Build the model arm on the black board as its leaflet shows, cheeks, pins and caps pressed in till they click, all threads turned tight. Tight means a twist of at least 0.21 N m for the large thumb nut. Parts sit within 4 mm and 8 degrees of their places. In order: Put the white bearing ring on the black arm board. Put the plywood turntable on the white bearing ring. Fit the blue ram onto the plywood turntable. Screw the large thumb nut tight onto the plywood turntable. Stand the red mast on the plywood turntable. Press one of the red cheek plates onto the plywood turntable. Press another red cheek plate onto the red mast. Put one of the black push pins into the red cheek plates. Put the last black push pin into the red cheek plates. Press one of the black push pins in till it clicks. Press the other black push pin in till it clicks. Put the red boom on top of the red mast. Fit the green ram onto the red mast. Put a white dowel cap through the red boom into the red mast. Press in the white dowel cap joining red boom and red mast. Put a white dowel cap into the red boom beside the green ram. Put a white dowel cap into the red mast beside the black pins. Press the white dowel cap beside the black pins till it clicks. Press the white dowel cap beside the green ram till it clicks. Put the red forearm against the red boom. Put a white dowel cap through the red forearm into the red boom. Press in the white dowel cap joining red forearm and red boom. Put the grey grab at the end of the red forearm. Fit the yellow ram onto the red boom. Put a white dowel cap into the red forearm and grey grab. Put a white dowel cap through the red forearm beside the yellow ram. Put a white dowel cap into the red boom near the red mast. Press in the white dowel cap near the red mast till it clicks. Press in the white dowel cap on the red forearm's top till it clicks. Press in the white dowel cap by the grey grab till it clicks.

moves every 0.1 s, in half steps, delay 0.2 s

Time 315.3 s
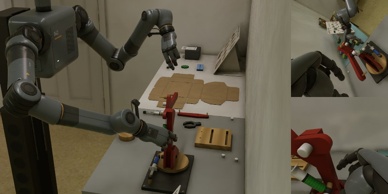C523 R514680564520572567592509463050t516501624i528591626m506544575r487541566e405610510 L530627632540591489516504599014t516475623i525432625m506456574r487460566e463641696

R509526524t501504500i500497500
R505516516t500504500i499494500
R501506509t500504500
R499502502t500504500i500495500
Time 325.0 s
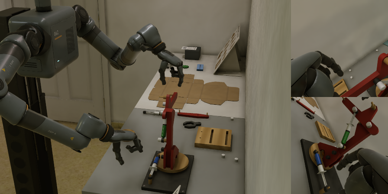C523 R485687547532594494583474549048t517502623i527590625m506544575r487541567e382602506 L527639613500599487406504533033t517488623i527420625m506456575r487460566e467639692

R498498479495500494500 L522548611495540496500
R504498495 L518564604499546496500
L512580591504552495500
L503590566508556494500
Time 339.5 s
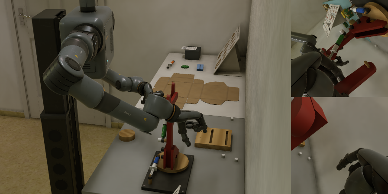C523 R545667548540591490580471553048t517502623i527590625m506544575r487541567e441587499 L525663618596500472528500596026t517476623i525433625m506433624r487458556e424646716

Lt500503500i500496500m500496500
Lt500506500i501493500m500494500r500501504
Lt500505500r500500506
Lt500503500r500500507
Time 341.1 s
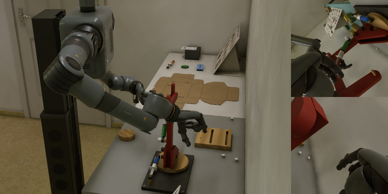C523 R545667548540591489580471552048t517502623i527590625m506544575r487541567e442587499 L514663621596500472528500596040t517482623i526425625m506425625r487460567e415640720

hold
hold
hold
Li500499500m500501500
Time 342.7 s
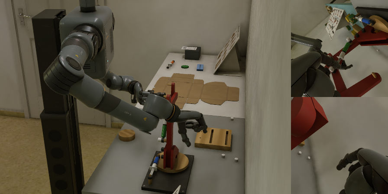C523 R545667548540591489580471552048t517502623i527590625m506544575r487541567e442587499 L513664624596505472527506596062t517508623i528403625m506456575r487460567e415637723

L526544585464498543500t500489500i499509500e563456580
L552548583462496543500t500490500i499510500e577470563
L572548572462492541500t500488500i499512500e579486541
L586544562462488541500t500489500i499511500
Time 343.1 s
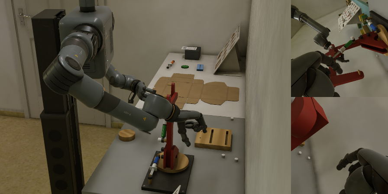C523 R545667548540591489580471552048t517502623i527590625m506544575r487541567e442587499 L515672639592525470521534592044t517496624i527414625m506456575r487460567e422630735

L593540552462486541500t500491500i499512500
L597536545466484542500t500492500i500506500
L601534539470484543500t500493500i500506500
L604532536472482544500t500499500
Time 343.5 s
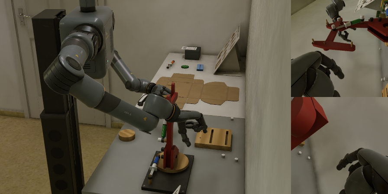C523 R545667548540591489580471552048t517502623i527590625m506544575r487541567e442587499 L535683652584543467498562578025t517484624i526429625m506456575r487460567e440629741

L605530534478478545500t500495499i499510498m500500499r500500499e543530476
L605528532482478545500t500498500i500501500m500499500r500499500e532538464
L606524530486478544500t500496499i500502499m500500499r500499500e514564435
L607524533492476546500t500497500i501496501m500500501r500500501e500592391
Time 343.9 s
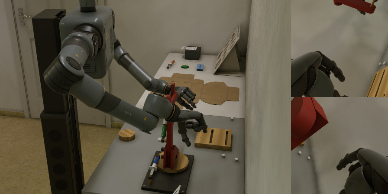C523 R545667548540591489580471552048t517502623i527590625m506544575r487541567e442587499 L561691661569565468461570560015t517478623i525437624m506456574r487460566e454636736

L605526539499474546500
L600530543502476547500
L601534546506474548500i500499500
L601532546512472548500
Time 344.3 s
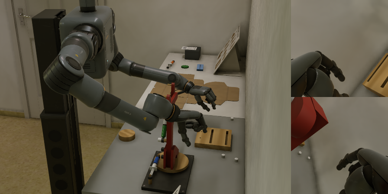C523 R545667548540591489580471552048t517502623i527590625m506544575r487541567e442587499 L584698669548584475430553547014t517475623i525433625m506456575r487460567e461652712

L596536548516472549500
L586540545518472550500
L568538538520474544500
L546530529517480532500
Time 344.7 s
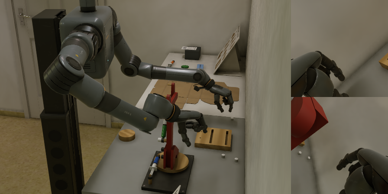C523 R545667548540591489580471552048t517502623i527590625m506544575r487541567e442587499 L604706680517598489408520534014t517475623i525432625m506456575r487460567e488648698

L524522518512486521500
L508512509509492511500
L501504504
hold
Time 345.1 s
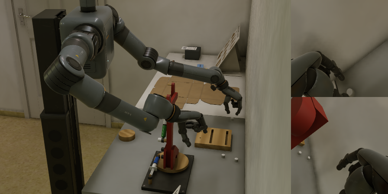C523 R545667548540591489580471552048t517502623i527590625m506544575r487541567e442587499 L611711684500600499403500524014t517475623i525432625m506456575r487460567e503638691

hold
hold
L498518499t500498500i500502500
L498534499t500495499i499506499m500500499r500500499
L501534498t500498500i500502500
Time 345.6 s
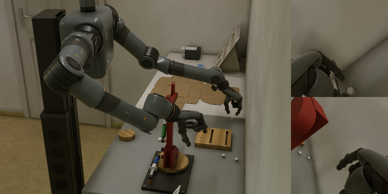C523 R545667548540591489580471552048t517502623i527590625m506544575r487541567e442587499 L611712685500600500403500524014t517475623i525432625m506456575r487460567e504637691

L501528498
L500516500
Lt500501500i500499500
hold
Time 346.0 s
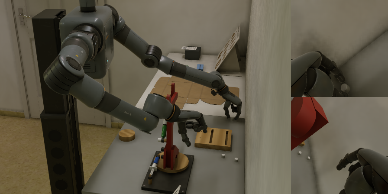C523 R545667548540591489580471552048t517502623i527590625m506544575r487541567e442587499 L610719684499600500403499524010t517472623i525435625m506456574r487460566e507634688

hold
Lt500498500i500503500
Lt500496500i500505500
hold
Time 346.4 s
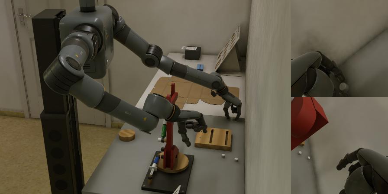C523 R545667548540591489580471552048t517502623i527590625m506544575r487541567e442587499 L610719684500600500403500524011t517473623i525435625m506456574r487460566e507634688

Lt500496500i500505500
Lt500497500i500505500
Lt500501500i500501500
Lt501497499i500504498
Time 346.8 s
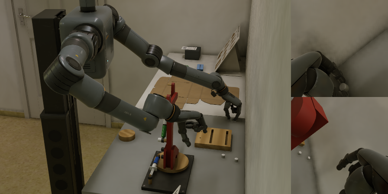C523 R545667548540591489580471552048t517502623i527590625m506544575r487541567e442587499 L610719684500600500403500524004t517469624i525440625m506456574r487460566e507634688

Lt501494498i500506497m500500497r500500497
hold
Lt501493499m500500497r500500497
Lt501494499m500500497r500500497
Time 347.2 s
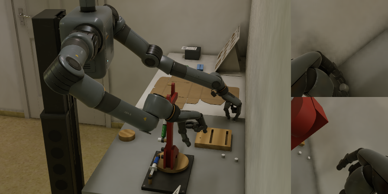C523 R545667548540591489580471552048t517502623i527590625m506544575r487541567e442587499 L610719684500600500403500524003t517469623i525441624m506456572r487460564e507634688

L500498500m500500497
Lm500500497r500500497
hold
L500496500m500500497r500499498
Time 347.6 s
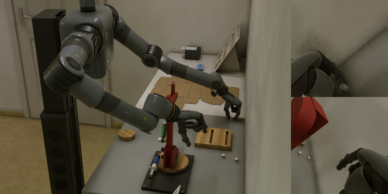C523 R545667548540591489580471552048t517502623i527590625m506544575r487541567e442587499 L610719684500600500403500524003t516468623i525441624m506456569r487460561e507635688

L500478500
L496460499501504498500
L481450492502514486500r500499499
L464448487503526476500e414562534
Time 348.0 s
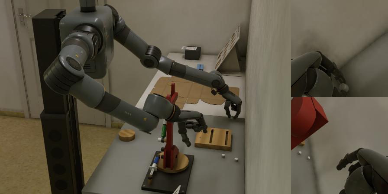C523 R545667548540591489580471552048t517502623i527590625m506544575r487541567e442587499 L610714684500600500403500526003t516468623i525441624m506456566r487459559e503638690

L436454476508536467500
L413464463512540460500
L397474454517544459500
L390480449519546458500
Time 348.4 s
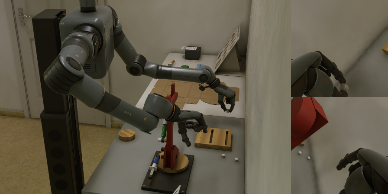C523 R545667548540591489580471552048t517502623i527590625m506544575r487541567e442587499 L598704679525597504415520548003t516468623i525441624m506456566r487458558e480652699

L389482447517546459500
L389482445516546461500
L391480446519546460500
L389478445519546460500
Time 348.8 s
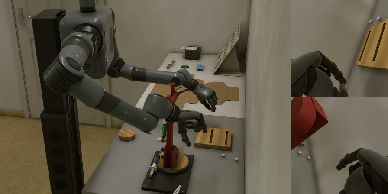C523 R545667548540591489580471553048t517502623i527590625m506544575r487541567e442587499 L575698668555583503445533577003t516468623i525441624m506456566r487458558e453654711

L392472444521544460500
L394468444521542460500
L396462443521538460500
L401458442521534460500
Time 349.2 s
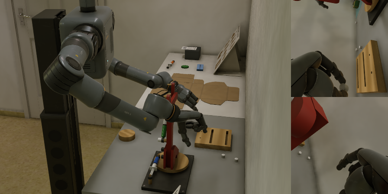C523 R545667548540591489580471552048t517502623i527590625m506544575r487541567e442587499 L552690655577563493484530594003t516468623i525441624m506456566r487458558e438645725

L405452441521530460500
L408448440518526462500
L414444440518522464500
L416438439519518464500
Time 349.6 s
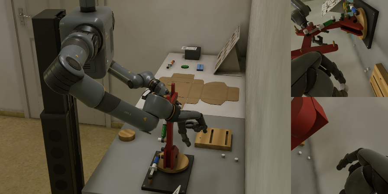C523 R545667548540591489580471552048t517502623i527590625m506544575r487541567e442587499 L531678642590540482512516598003t516468623i525441624m506456566r487458558e426639728

R500500500 L423434439520512462500
L430432436521510460500
L458440439523506461500
L496454446522502463500
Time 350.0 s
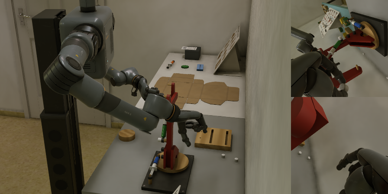C523 R545667548540591489580471552048t517502623i527590625m506544575r487541567e442587499 L514663628596516477524494597003t516468623i525441624m506456566r487458558e411636721

L522472463515502473500
L531490480506502487500t503494498
L525500493
L513502500
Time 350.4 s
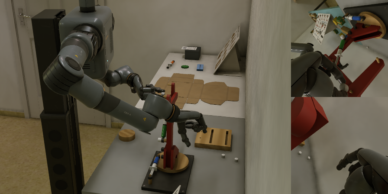C523 R545667548540591489580471552048t517502623i527590625m506544575r487541567e442587499 L517655620597499477522478595003t516468623i525441624m506456566r487458558e411641713

hold
hold
hold
hold
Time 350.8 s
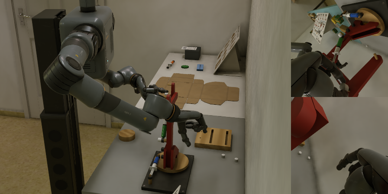C523 R545667548540591489580471552048t517502623i527590625m506544575r487541567e442587499 L518655619597499477522478595003t518468623i525441624m506456566r487458558e413643713

hold
L504500499
L509498499
L509498499
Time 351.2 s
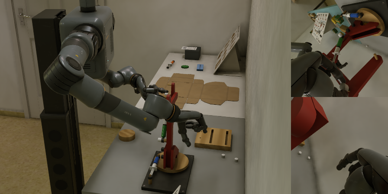C523 R545667548540591489580471552048t517502623i527590625m506544575r487541567e442587499 L519656619597499477523479595003t518468623i525441624m506456566r487458558e414643713

L507500498t500494499
L504500499
L504500499
L504500499e504502499
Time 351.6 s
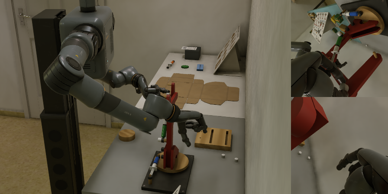C523 R545667548540591489580471552048t517502623i527590625m506544575r487541567e442587499 L520655619597499477523478595003t517468623i525441624m506456566r487458558e415644713

L504500499e504502499
L504498499e504502499
L504498499e504504499
L504500499e504504499
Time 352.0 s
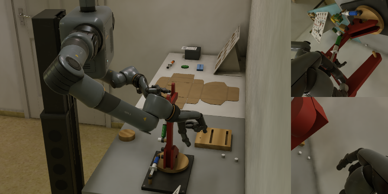C523 R545667548540591489580471552048t517502623i527590625m506544575r487541567e442587499 L521656619597499477523478595003t516468623i525441624m506456566r487458558e416644712

Le502502499
hold
L500500500
hold
hold
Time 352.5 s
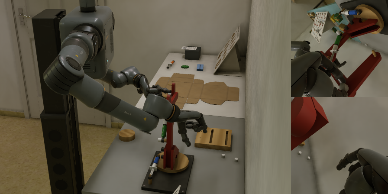C523 R545667548540591489580471552048t517502623i527590625m506544575r487541567e442587499 L522656619597499477523478595003t516468623i525441624m506456566r487458558e417645712

Lt501497499i500503499
Lt500499500i500501500
Lt500501500i500499500
Lt500502500i500498500
Lt500502500i500498500
Lt500503500i500497500
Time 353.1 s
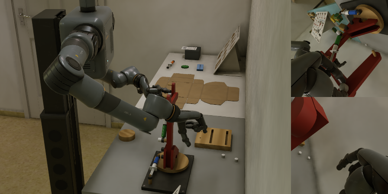C523 R545667548540591489580471552048t517502623i527590625m506544575r487541567e442587499 L522656619597499477523479595005t516469623i525440625m506456566r487458558e417645712

Lt500505500i500495500m500500503r500501503
Li501495500m500500506r500501505
Lt501503500m500500506r500501505
Li500498500m500500505r500501505
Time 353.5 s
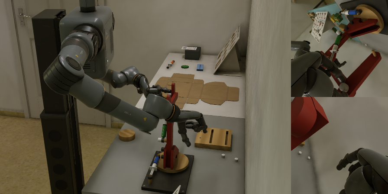C523 R545667548540591489580471552048t517502623i527590625m506544575r487541567e442587499 L522656619597499477523479595011t516473623i525435625m506456567r487459560e417645712

Lm500500504r500501504
Li500499500
hold
hold
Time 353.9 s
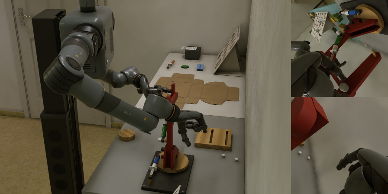C523 R545667548540591489580471552048t517502623i527590625m506544575r487541567e442587499 L522656619597499477523479595014t517475623i525433625m506456573r487460565e417645712

R497488516496486501500t500506500i500495500 L477500506
R492472531489470501500 L456502514499502504500
R493448544485456500500i500495500 L450516533491504514500
R496428555484446497500t500501500i500499500 L459536552483504528500
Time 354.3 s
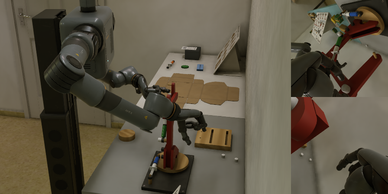C523 R545665550541591490576472559044t517505623i527587625m506544575r487541567e442586499 L519656619597500476523479595014t517475623i525432625m506456575r487460566e415644713

R506414562484442497500t500507500i499492500m500500499r500500499 L498556568479504542500
R515408565485444500500t500501500i500498500m500501500r500499500 L542568576478504550500
R524410566486448504500t500506500i500494500m500500499e544500501 L564564570485498554500
R525418562485454508500t499499500i500502500m500500501e558534501 L567558560493492556500
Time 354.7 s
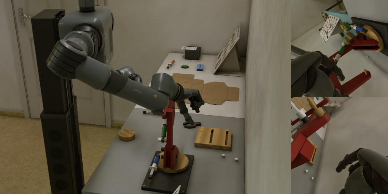C523 R545646565546589498541481589035t517511623i527580625m506544574r487540566e448574500 L515668633593524471530501596014t517475623i525432625m506456575r487460566e420632731

R524424564481456513500t500499500 L560550550496484555500
R526424573480456517500 L552544548497478556500e552498514
R524430585478456523500r500501500 L542540546494476548500
R523440595477454526500 L532536545487478534500
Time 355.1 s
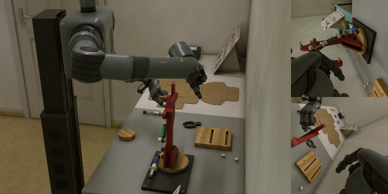C523 R550631577540592501512494599036t517511623i527582625m506544575r487540567e459580500 L527680645580556477518515597014t517475623i525432625m506456575r487460566e434630740

R514458598476454530500 L520526537488484519500
R500476596475454532500 L509512519493492508500
R481498588475454532500
R466518582477452533500 L496500499500498500500
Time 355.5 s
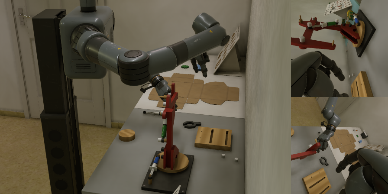C523 R553620600517598494472511595037t517510623i527582625m506544575r487541567e498587519 L533687654568571482500525597014t517475623i525432625m506456575r487460566e439629741

R454540574480452531500
R445560565483452528500
R438576552487450527500
R434586536490450524500
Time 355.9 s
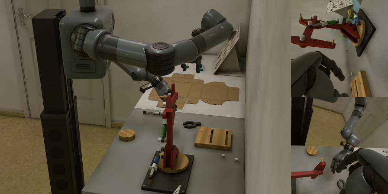C523 R543629616498598481436514575037t517510623i527582625m506544575r487541567e514590540 L533687654568571482499525597014t517475623i525432625m506456575r487460566e439629741

R444582520494456521500
R458566508497466516500
R474542502499478510500
R489522501501488504500
